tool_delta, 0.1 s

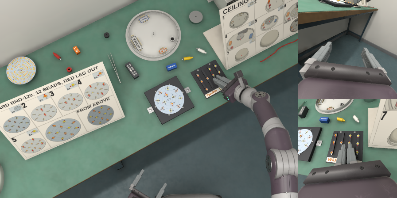R 273 1388 441, -54 62 58, 73 0 68, 7. L 10 1479 51, 50 26 83, 86 -2 -51, 94. Base. Camera 2218, 0 97 25, 100 0 0

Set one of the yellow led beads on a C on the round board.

R504499497499501500501 L500500500 B500500500
